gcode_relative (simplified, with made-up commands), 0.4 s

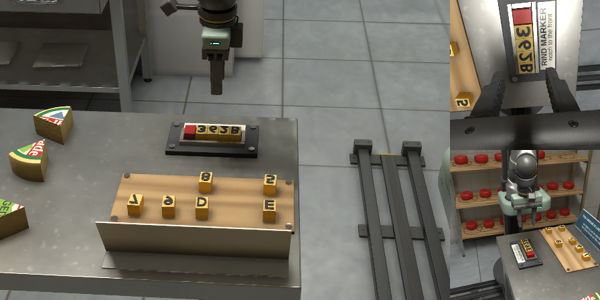R 568 -94 1010, 1 0 -100, 0 -100 0, 46. Camera 470 1041 1683, 6 -80 -59, -100 -7 -1

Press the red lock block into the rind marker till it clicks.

M2
